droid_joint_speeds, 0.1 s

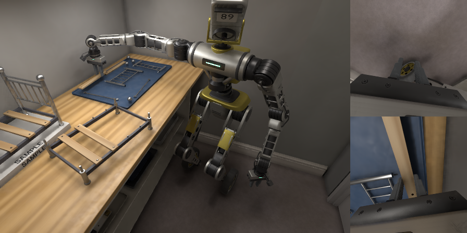R joints 85 91 -84 52 -91 90 123, 272 -720 854, 0 0 -100, 29 -96 0, 28. L joints -33 18 -2 64 -154 33 -146, 49 350 350, 0 0 -100, 71 -71 0, 30. Torso joints 306. Base. Camera 906 397 1430, -62 -48 -62, -62 79 0

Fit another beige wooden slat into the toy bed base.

[0.02, 0.28, 0.15, 1.09, 0.01, 0.01, 0.51, 1.00, 0.00, 0.00, 0.01, 0.01, -0.02, 0.01, 0.01, 0.72, 0.000, 0.000, 0.000, 0.00]
